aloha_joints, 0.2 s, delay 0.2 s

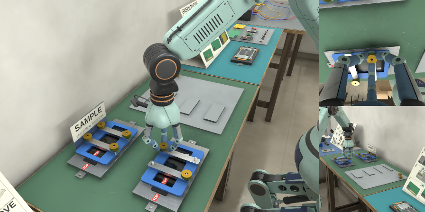R joints -39 26 93 -9 52 168, 395 324 56, 0 -1 -100, -56 -83 1, 21, tips 0 -19 146, 16 10 146, -17 9 147. Torso joints 146. Base. Camera 137 805 554, 40 -73 -56, -88 -47 -2
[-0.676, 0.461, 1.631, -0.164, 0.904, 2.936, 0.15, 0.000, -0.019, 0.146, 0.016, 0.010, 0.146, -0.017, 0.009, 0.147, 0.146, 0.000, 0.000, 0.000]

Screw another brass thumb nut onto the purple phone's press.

[-0.679, 0.458, 1.634, -0.168, 0.903, 2.416, 0.19, 0.000, -0.022, 0.146, 0.019, 0.011, 0.146, -0.019, 0.011, 0.147, 0.146, 0.000, 0.000, 0.000]
